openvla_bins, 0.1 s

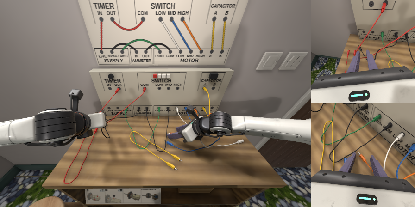R 99 156 553, -43 35 83, 74 -39 55, 58. L -259 85 472, -19 15 97, 96 -17 21, 25. Base. Head 1 35. Camera 1322, 0 -82 -57

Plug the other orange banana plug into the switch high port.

128 128 128 128 128 128 115 128 128 128 128 128 128 54 128 128 128 128 128
